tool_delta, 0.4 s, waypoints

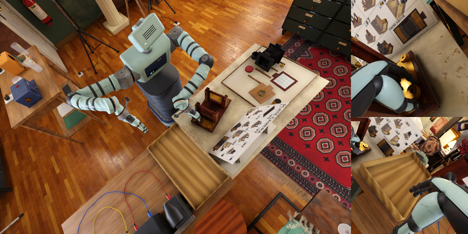R -363 783 319, 0 100 0, 77 0 -64, 81, tips 13 -10 103, 18 89 104, 3 90 105. L -60 998 424, 0 100 0, -91 0 41, 13, tips 4 -22 105, 22 -57 105, 6 -38 58. Base. Camera 1037, -18 89 41, 98 20 0

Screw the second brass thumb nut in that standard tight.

R500500500 L500500500500500500487t510490498i492511498m500500499 B500500500
